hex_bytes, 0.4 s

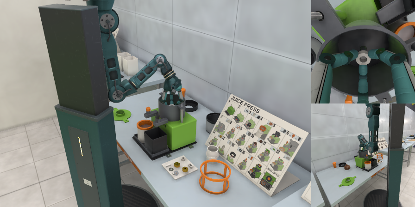R 70 653 1220, -1 100 0, -87 -1 49, 24, tips 0 -20 152, 18 10 152, -18 10 152. Base. Camera 860, -1 46 89, 100 2 0

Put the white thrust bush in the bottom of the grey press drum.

800800829800800800EFE800800800800800800800800800800800800
